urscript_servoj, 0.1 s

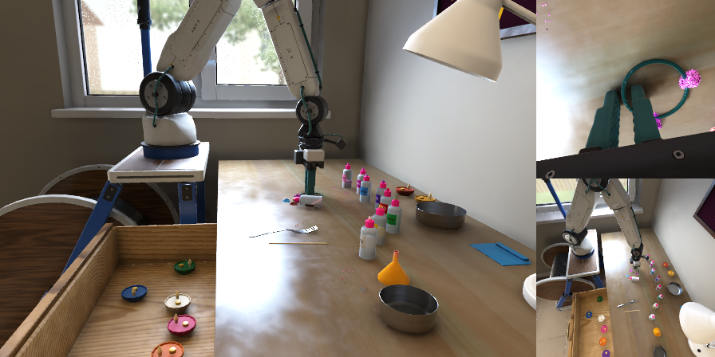R joints 26 30 128 0 21 -26, 640 -228 762, 0 0 -100, 0 -100 0, 14. Camera 392 -1225 1046, 12 96 -24, 99 -12 1
servoj([0.4549, 0.5304, 2.2353, -0.0006, 0.3724, -0.4547])
rq_move(223)

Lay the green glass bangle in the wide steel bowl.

servoj([0.4549, 0.5334, 2.2346, -0.0006, 0.3704, -0.4548])
rq_move(255)
